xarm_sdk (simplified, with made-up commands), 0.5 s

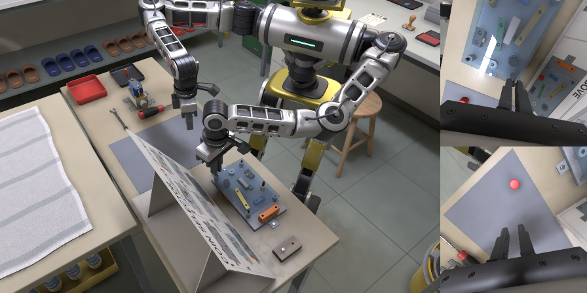R 372 -251 96, 0 0 -100, 78 63 0, 18. L 476 -96 64, 0 0 -100, 97 -23 0, 7. Base. Camera 1008 202 803, -61 -33 -73, -47 88 0
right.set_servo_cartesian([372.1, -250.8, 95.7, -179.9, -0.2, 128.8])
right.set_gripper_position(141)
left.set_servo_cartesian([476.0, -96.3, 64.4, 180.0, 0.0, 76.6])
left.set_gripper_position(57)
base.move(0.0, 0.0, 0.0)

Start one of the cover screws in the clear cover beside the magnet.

right.set_servo_cartesian([372.1, -250.8, 95.6, -179.9, -0.2, 128.8])
left.set_servo_cartesian([475.9, -96.4, 56.9, 180.0, 0.0, 76.6])
left.set_gripper_position(0)
base.move(-0.1, 0.1, 0.0)
